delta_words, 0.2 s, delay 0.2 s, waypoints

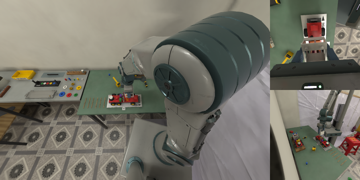R -35 541 332, 0 100 0, 6 0 -100, 57. Base. Camera 675, 1 84 54, 100 -1 0

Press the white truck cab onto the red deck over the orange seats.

R right 1 down 35 cw 2 close 10 B500500500
